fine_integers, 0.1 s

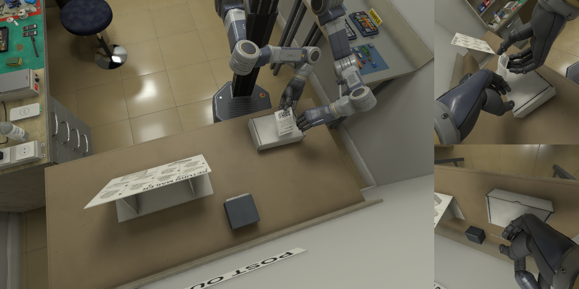R 501 -2 182, 92 -40 -4, -6 -4 -100, 19, tips 15 30 124, 21 64 125, 3 64 126, -13 63 121, -27 66 109. L 549 92 144, -3 -4 -100, -2 100 -4, 22, tips 15 -29 125, 21 -65 125, 4 -66 125, -13 -66 122, -28 -68 109. Base. Camera 933 -355 983, -35 6 -94, 9 100 3
50104,-183,18163,-10708,15193,-15195,1851,1536,3020,12442,2126,6355,12530,348,6387,12563,-1259,6334,12144,-2736,6604,10947,54882,9247,14357,374,-31114,651,2175,1534,-2853,12477,2103,-6502,12541,408,-6553,12544,-1265,-6574,12205,-2753,-6801,10939,0,0,0

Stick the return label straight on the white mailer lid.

50077,-143,18173,-10712,15189,-15203,1849,1560,2975,12415,2129,6360,12529,448,6387,12563,-1286,6317,12145,-2741,6608,10945,54859,9286,14373,373,-31114,659,2207,1546,-2819,12484,2101,-6522,12545,410,-6572,12551,-1267,-6567,12208,-2782,-6830,10938,79,677,-119
